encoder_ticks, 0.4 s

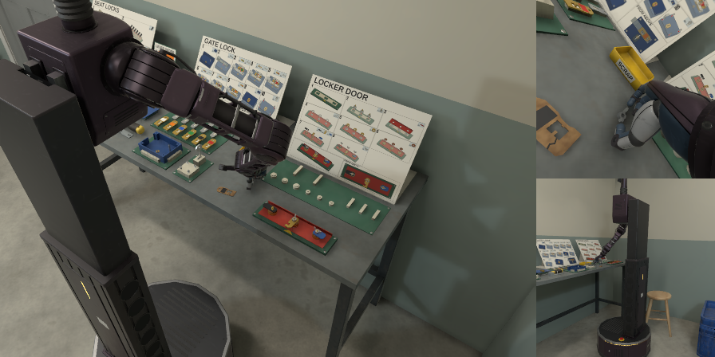R joints 45 35 -109 79 -9 -31 96, 423 -125 805, 0 0 -100, 93 35 0, 22, tips 14 15 90, 13 64 91, 5 36 62, -8 34 55, -18 32 50. Torso joints 869. Base. Camera -398 -777 1803, 59 42 -68, 58 -81 0
2558,2449,808,2945,1942,1696,3139,22,14,15,90,13,64,91,5,36,62,-8,34,55,-18,32,50,869,0,0,2048

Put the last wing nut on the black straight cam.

2553,2446,812,2936,1937,1700,3140,18,14,19,90,13,59,91,5,36,62,-8,34,55,-18,32,50,869,0,0,2048
